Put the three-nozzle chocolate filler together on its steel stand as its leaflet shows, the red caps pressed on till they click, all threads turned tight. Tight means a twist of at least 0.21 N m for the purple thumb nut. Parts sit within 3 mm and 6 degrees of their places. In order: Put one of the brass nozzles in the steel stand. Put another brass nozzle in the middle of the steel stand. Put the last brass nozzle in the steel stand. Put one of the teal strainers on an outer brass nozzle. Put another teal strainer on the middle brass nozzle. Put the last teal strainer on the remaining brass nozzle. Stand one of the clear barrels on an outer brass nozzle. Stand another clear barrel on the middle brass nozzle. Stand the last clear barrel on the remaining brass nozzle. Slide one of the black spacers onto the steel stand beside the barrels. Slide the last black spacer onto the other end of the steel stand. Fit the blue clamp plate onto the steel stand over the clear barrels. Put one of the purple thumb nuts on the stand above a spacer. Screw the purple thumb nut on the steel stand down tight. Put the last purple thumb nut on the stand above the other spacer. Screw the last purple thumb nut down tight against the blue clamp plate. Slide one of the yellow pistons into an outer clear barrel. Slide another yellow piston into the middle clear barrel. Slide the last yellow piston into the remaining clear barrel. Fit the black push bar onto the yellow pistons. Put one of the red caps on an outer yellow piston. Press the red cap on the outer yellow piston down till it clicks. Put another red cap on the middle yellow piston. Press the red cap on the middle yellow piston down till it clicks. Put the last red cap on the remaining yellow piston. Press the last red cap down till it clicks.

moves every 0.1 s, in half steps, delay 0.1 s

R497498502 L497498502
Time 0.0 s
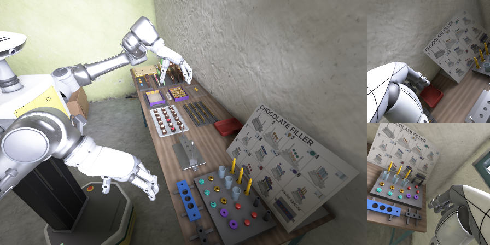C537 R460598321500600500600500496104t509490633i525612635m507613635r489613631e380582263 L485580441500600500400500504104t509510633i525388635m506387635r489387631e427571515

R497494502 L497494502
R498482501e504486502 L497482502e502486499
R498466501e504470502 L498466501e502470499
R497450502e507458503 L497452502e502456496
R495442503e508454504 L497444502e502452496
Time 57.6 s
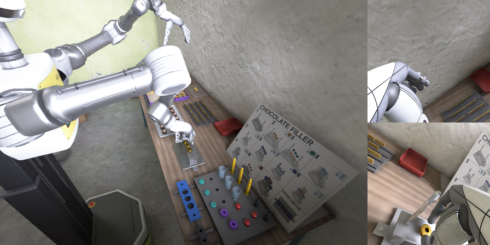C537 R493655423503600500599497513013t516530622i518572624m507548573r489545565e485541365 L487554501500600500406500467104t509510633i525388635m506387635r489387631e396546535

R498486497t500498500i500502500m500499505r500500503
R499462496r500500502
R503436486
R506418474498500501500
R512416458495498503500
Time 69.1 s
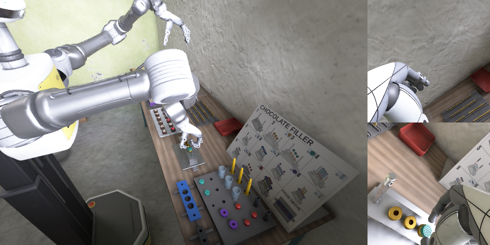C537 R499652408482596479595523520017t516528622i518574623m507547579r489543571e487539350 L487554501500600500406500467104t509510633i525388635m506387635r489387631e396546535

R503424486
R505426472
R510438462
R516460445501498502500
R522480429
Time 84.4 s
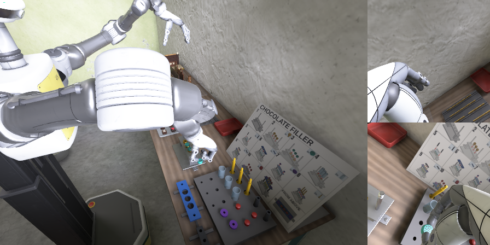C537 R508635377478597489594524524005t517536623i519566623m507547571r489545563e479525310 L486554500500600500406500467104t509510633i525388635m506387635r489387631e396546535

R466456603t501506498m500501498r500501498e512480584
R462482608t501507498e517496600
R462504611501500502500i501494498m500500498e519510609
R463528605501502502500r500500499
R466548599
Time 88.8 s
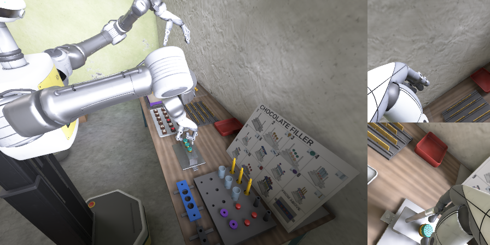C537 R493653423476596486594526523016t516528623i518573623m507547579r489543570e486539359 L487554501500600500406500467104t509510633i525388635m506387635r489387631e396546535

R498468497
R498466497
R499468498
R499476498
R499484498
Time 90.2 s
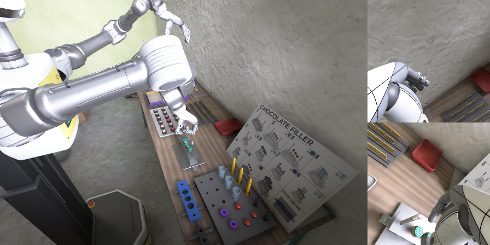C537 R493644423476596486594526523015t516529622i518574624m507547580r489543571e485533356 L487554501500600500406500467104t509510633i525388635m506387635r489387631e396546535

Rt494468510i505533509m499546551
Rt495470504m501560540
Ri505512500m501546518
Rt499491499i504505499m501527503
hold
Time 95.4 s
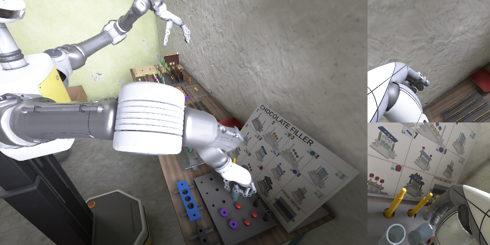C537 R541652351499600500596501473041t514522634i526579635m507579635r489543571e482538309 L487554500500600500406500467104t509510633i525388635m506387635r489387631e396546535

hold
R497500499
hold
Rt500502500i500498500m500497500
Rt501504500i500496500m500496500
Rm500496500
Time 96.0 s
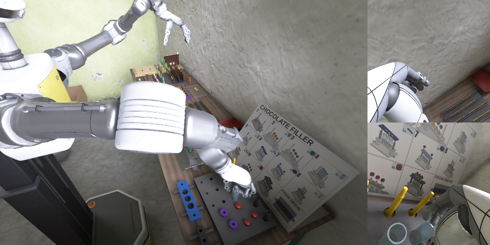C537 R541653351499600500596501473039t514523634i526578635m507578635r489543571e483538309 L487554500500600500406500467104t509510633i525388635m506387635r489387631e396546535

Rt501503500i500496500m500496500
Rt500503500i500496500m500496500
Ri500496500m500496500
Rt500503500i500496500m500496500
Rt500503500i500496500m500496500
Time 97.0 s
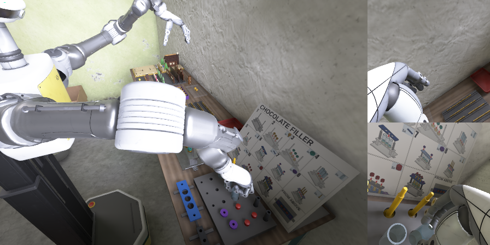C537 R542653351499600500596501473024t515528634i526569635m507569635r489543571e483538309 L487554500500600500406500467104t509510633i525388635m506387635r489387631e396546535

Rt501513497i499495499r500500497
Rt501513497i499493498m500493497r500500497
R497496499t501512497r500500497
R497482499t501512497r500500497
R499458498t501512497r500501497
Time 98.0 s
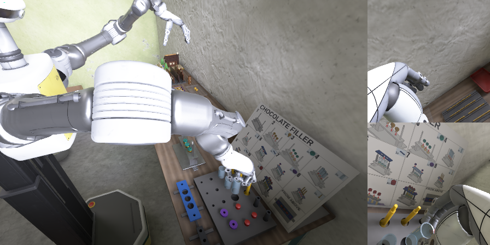C537 R540636353500600500597500474022t515531634i526569635m507569635r489545562e478529305 L487554500500600500406500467104t509510633i525388635m506387635r489387631e396546535

R448432565500490500500t500512497r500502499e490456521
R440436575500488500500t500512497e493456532
R434442581500486500500t500512497
R432448585498486501500t500512497
R432454585499486503500t500512497
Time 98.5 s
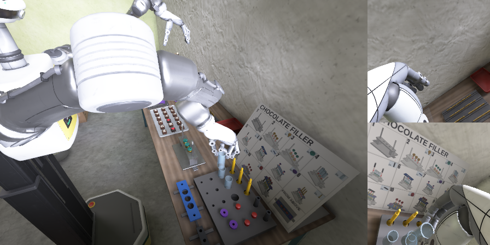C537 R527620371501600500599499484022t515531634i526569635m506569635r489547560e475518309 L487554500500600500406500467104t509510633i525388635m506387635r489387631e397546535

R432458585501486502500t500512497
R431464586501486502500t500512497e502472559
R429470587500486500500t500512497e503474571
R428478590500486500500t500512497e503480575
R434492584500486500500t500512497e506492573
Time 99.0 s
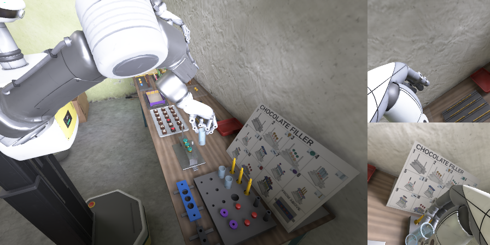C537 R510611394500600500600500496022t515531634i526569635m506569635r489547560e475510322 L487554500500600500406500467104t509510633i525388635m506387635r489387631e396546535

R444508570501488502500t500512497e509502569
R459526550501492502500t500512497
R473546528t500512497
R486566512500498500500t500512497
R494582502t500512497
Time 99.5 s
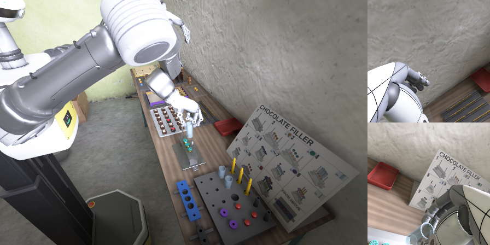C537 R499617408500600500600500503022t515531634i526569635m506569635r489547560e477511339 L486554501500600500406500467104t509510633i525388635m506387635r489387631e396546535

R499584498t499512497
R499570496t499512497
R498544497t499512497
R498518497t499512497
Rt499512497
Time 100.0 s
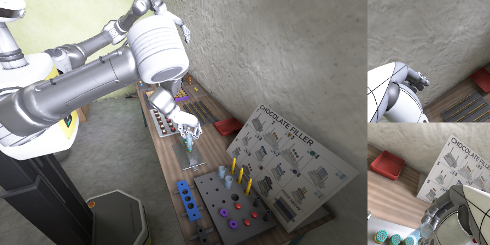C537 R499634409500600500600500504022t515531634i526569635m506569635r489547560e483523346 L487554500500600500406500467104t509510633i525388635m506387635r489387631e396546535

Rt499512497
Rt499512497m501494498
Rt499512497
Rt499512497
R499500496t499512497
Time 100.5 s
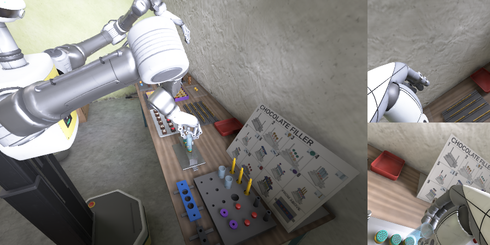C537 R499634409500600500600500504022t515531634i526569635m507569635r489547560e483523346 L487554500500600500406500467104t509510633i525388635m506387635r489387631e396546535

Rt499512497
Rt499513497m499494498
Rt499513497
Rt499513497
Rt499512496
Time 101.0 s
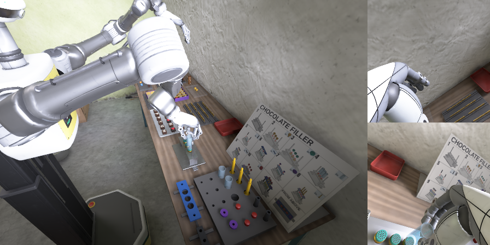C537 R499634408500600500600500504022t515531634i526569635m507569635r489547560e483523346 L487554500500600500406500467104t509510633i525388635m506387635r489387631e396546535

Rt499512496
R499502498t499512496
R499506498t499512497
R499510498t499512497
R498514497t499512497
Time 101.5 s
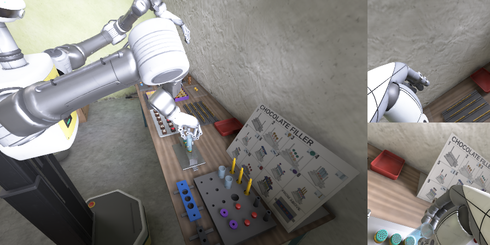C537 R499635408500600500600500504022t515531633i526569635m507569635r489547560e483524346 L487554500500600500406500467104t509510633i525388635m506387635r489387631e396546535

R498516497t499512497
R499516498t499512497
R499514498t499512497
R498512497t499512497
R498508497t499512497
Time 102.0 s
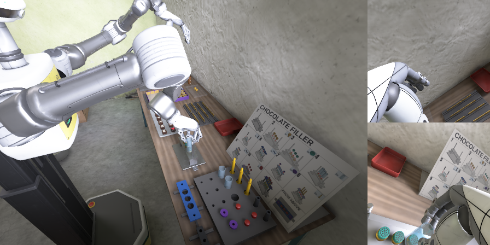C537 R499640408500600500600500504022t515531633i526569635m507569635r489547560e484527347 L487554500500600500406500467104t509510633i525388635m506387635r489387631e396546535

Rt498512497
Rt498513497
Rt498513497
Rt498513497
Rt499509498i499495499m500496499
Rt500503500i500498500m500498500
Rt500499500i500501500m500501500
hold
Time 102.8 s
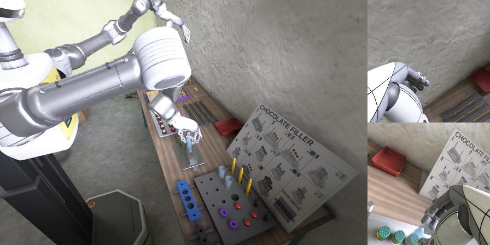C537 R499640408500600500600500504023t515530634i526569635m507569635r489547560e485528347 L486554500500600500406500467104t509510633i525388635m506387635r489387631e396546535

Ri500501500m500501500
R499500498t500499500i500501500m500501500
Rt500497500i500503500m500503500
Rt499495500i500506500m500507500r500499503
Rr500499506
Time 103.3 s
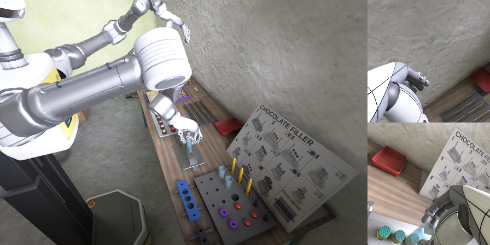C537 R499640408500600500600500504029t515527634i526572635m507572635r489547561e485528347 L487554500500600500406500467104t509510633i525388635m506387635r489387631e396546535

Rt500498500i500504500
R499494498r500499506
R501474494t500498500i500503500m500502500r500498505e494480492
R507452488r500498504e489464481
R517440476500504500500
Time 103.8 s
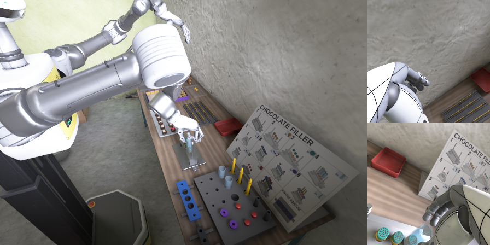C537 R499639408500600500600500504037t514524634i526577635m507577635r489545569e484526347 L487554501500600500406500467104t509510633i525388635m506387635r489387631e396546535

R529440461500508500500
R547452441501512502500r500500501
R561466427501514502500
R572484417500516500500
R572498414500516500500e495506440
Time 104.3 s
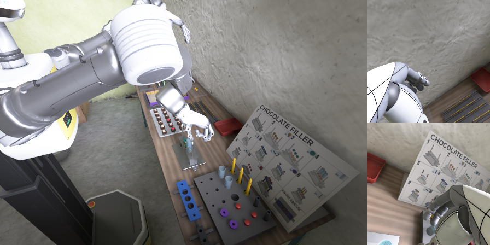C537 R510626395499600500600501495040t514522634i526579635m507579635r489543571e481518332 L487554500500600500406500467104t509510633i525388635m506387635r489387631e396546535

R572514414499518498500
R572526417499518498500
R568540419499516498500
R566548423502514499500
R556560433502514499500
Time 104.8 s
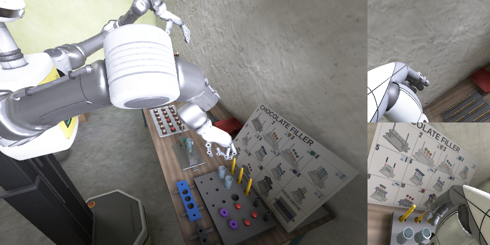C537 R529632374500600500598500480041t514522634i526579635m507579635r489543571e480522318 L487554500500600500406500467104t509510633i525388635m506387635r489387631e396546535

R543566446499512498500
R525562469
R511548485499502498500e513534515
R501526494502502499500e508520512
Re504508509
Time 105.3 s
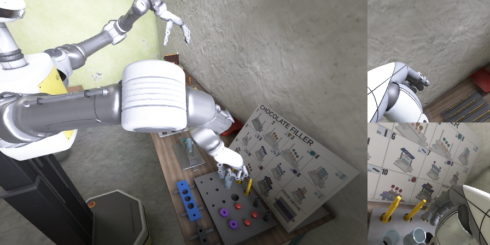C537 R537647364499600500597501474041t514522634i526579635m507579635r489543571e483533316 L487554500500600500406500467104t509510633i525388635m506387635r489387631e396546535

hold
hold
hold
hold
R498498501
hold
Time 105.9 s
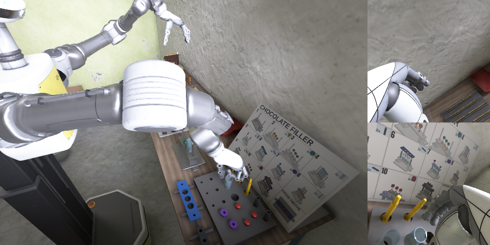C537 R537647364500600500596500473041t514522634i526579635m507579635r489543571e484533317 L487554500500600500406500467104t509510633i525388635m506387635r489387631e396546535

hold
R497498499
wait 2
R497504499
R497510499
R499516498
R499518498
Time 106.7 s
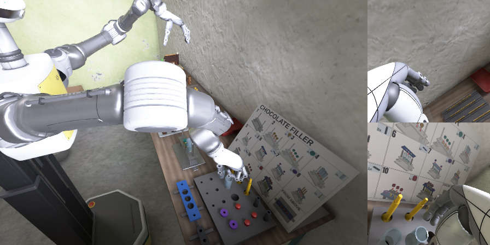C537 R537648364500600500596500473041t514522634i526579635m507579635r489543571e484534317 L487554500500600500406500467104t509510633i525388635m506387635r489387631e396546535

R497518499
R497516499
R497512499
R497508499
hold
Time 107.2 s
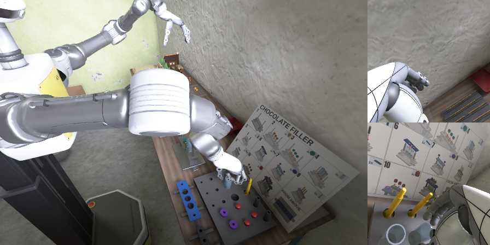C537 R537653364500600500596500473041t514522634i526579635m507579635r489543571e485538318 L487554500500600500406500467104t509510633i525388635m506387635r489387631e396546535

hold
hold
Rt500503500i500497500m500497500
Rt501504500i500496500m500495500
Rt501504500i500496500
Rt501504500i500496500m500495500
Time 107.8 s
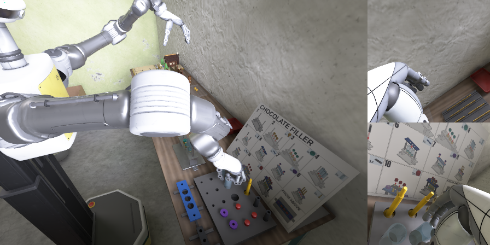C537 R537653364500600500596500473036t514524634i526577635m507576635r489543571e485538319 L487554500500600500406500467104t509510633i525388635m506387635r489387631e396546535

Ri500496500m500495500
Rt500503500i500496500m500495500
Rt500503500i500496500m500495500
Rt500503500i500496500m500495500
Rt500499500i500496500m500501500
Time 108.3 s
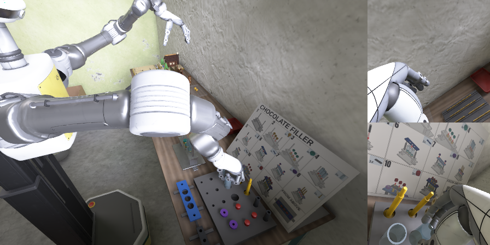C537 R537653364500600500596500473025t515529634i526570635m507569636r489543571e485538319 L487554500500600500406500467104t509510633i525388635m506387635r489387631e396546535

Ri500495500m500501500
Rt500504499i499499500m500497499
Rt501511498i499498499m500494498r500500497
Rt501510498
Rt501510498i499497498r500500497
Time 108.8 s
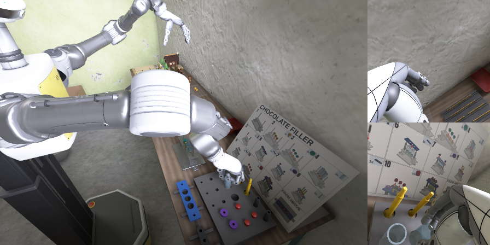C537 R537653364500600500596500473023t515529634i526569635m507568635r489544570e485538319 L487554500500600500406500467104t509510633i525388635m506387635r489387631e396546535

Rt501510498i499496499m500495498r500500497
R499496498t501510498r500500497
R499482498t501510498m500494498r500500497
R497460499t500510498i500495499r500501497
R497440499t500510498r500501497
R496430501t500511498r500501497
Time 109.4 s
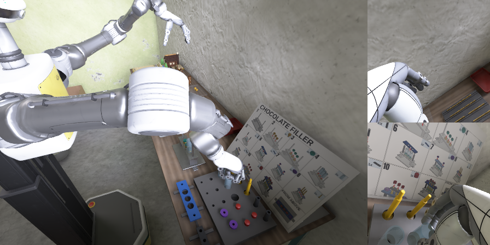C537 R537650364500600501596500473023t515530634i525569635m507568635r489544565e484536318 L487554500500600500406500467104t509510633i525388635m506387635r489387631e396546535

R491426508500498500500t500511498r500501497
R479426522500496500500t500511498
R469422536500494500500t500511497r500501498e485452506
R460416547500492500500t501512496i499495498m499493497r500501499
R455412555498490501500t501514496i499494498m499492497
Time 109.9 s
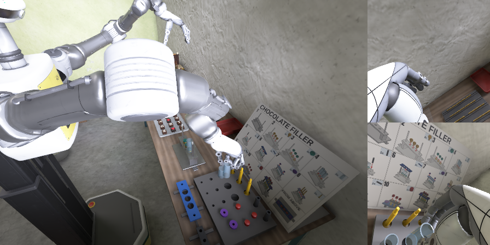C537 R534634367500600501597500475022t515530634i526568635m507568635r489545561e480524314 L487554500500600500406500467104t509510633i525388635m506387635r489387631e396546535

R450412558498490501500t501513496
R449414559500490500500t501513496
R449418559500488500500t501513496
R448422562501488502500t501513496e481456530
R444424567499488503500t500513497
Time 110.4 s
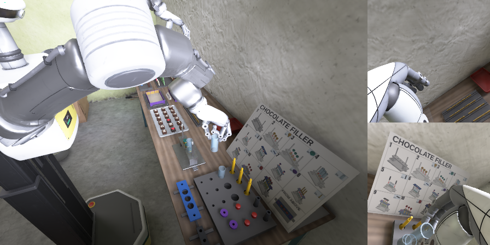C537 R522610383501600500599499485022t515530634i526568635m506568635r489546560e474511317 L487554500500600500406500467104t509510633i525388635m506387635r489387631e396546535

R442430571498488501500t500513497
R439438573500488500500t500513497
R438454572501486502500t500513497
R443472568501486502500t500513496
R449498559500488500500t500513496
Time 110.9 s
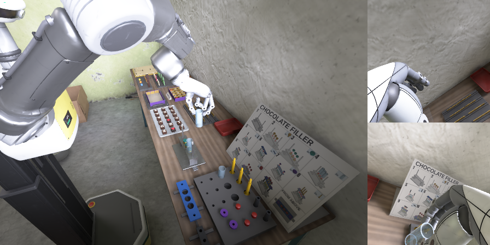C537 R508594402500600500600500496022t515530634i526568635m506568635r489546560e470501327 L487554500500600500406500467104t509510633i525388635m506387635r489387631e396546535

R457522551500492500500t500513496e507502560
R465552541501494502500t500513497e513516561
R473578531501494502500t500513497
R481598518t500513497
R488608508502498499500t500513497
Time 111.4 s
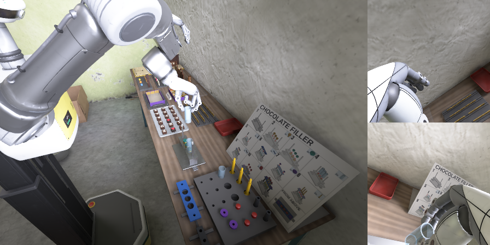C537 R498602415500600500600500503022t515530634i526568635m506568635r489546560e472502341 L486554501500600500406500467104t509510633i525388635m506387635r489387631e397546535

R494608502t500513497
R496602498t500513497
R498588497t500513496
R498568497t500513496e518548529
R498542497t500513496e511532519
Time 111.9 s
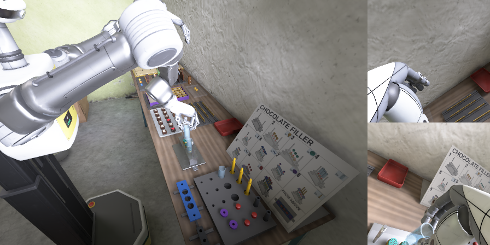C537 R496628416500600500600500504022t515530634i526568635m506568635r489546560e480518352 L487554501500600500406500467104t509510633i525388635m506387635r489387631e397546535

Rt500513497e504514509
R498502497t500513497
Rt500513497
Rt500513497
Rt500513497
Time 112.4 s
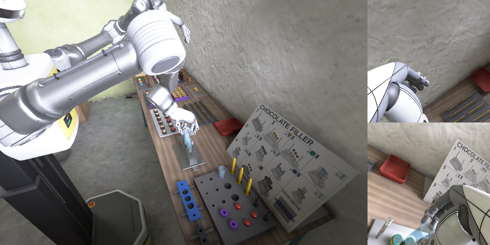C537 R496634416500600500600500504022t515530634i526568635m506568635r489546560e481522355 L486554501500600500406500467104t509510633i525388635m506387635r489387631e396546535

Rt499513497
R499498496t499513496
Rt499513496
Rt499513496
Rt499513497m500493497
Rt499513497
Rt499513497
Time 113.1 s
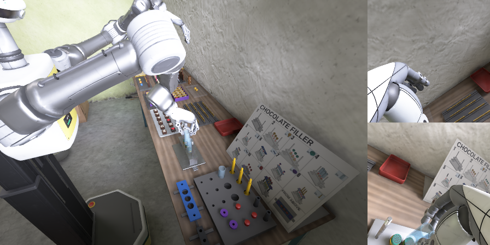C537 R496634416500600500600500504022t515530634i526568635m506568635r489546560e481522355 L487554500500600500406500467104t509510633i525388635m506387635r489387631e396546535

R499500498t499513497
R499504498499500498500t499513497
R498508497t499513497
R498510497t499513496
R499514496t499513496
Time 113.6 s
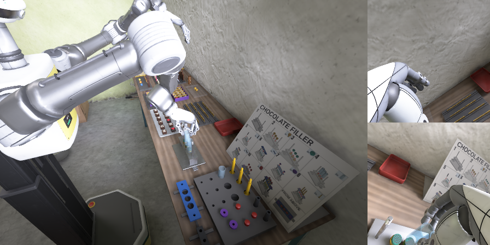C537 R496635416501600500600499504022t515530634i526568635m506568635r489546560e481522356 L487554501500600500406500467104t509510633i525388635m506387635r489387631e396546535

R499516496t499513496
R498518497t499513497
R499516498t499513497
R499512498t499513497
R499506498t499513497
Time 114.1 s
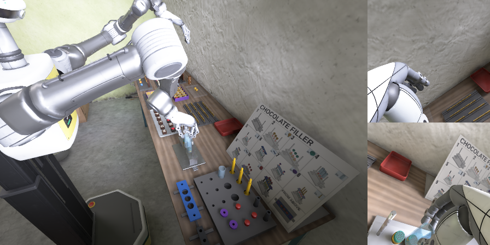C537 R496639416501600500600499504022t515530634i526568635m506568635r489546560e482526357 L487554500500600500406500467104t509510633i525388635m506387635r489387631e396546535

Rt499513497
Rt499513497
Rt499513497
Rt499513497
Rt499510498i499496499m500495498
Rt500503499i500499499m500498499
Rt500499500i500501500m500501500
hold
Rt500499500i500501500m500501500
Ri500501500m500501500
R498500497t500497500i500503500m500503500
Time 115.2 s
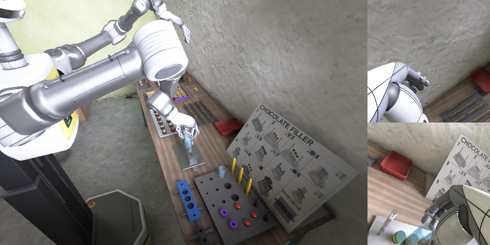C537 R496640416501600500600499504025t515528634i526569635m506569635r489546560e483526357 L487554501500600500406500467104t509510633i525388635m506387635r489387631e396546535

Rt499495500i500506500m500508500r500499503
Ri500506500m500507500r500498506
Rt500498500r500498508
R501494497r500498507
R501476494t500499500i500503500m500502500r500499505
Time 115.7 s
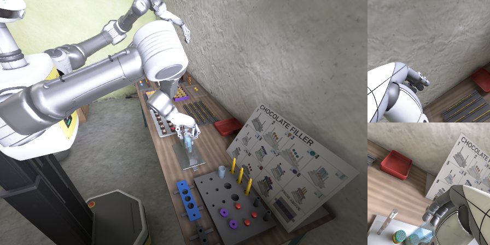C537 R496640416501600500600499504037t514524634i526576635m507577635r489544567e483527357 L487554501500600500406500467104t509510633i525388635m506387635r489387631e396546535

R506456491
R515442480500504500500
R528442466500508500500r500500501
R544454451500512500500
R556468437500514500500e499482438
